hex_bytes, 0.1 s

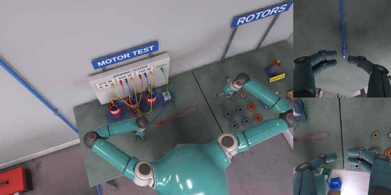R 413 1355 638, -21 98 3, 93 19 30, 22, tips 0 -20 130, 12 19 131, -12 19 130. L -145 1516 436, -22 97 -6, 63 10 -77, 22, tips 0 21 130, 12 -19 131, -12 -19 131. Base. Camera 1548, -5 90 43, 100 5 0

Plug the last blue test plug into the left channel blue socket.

800800800800800800D2780080080080080080080080080082580C8427F07F77BAD27800800800800800800800800800800800800
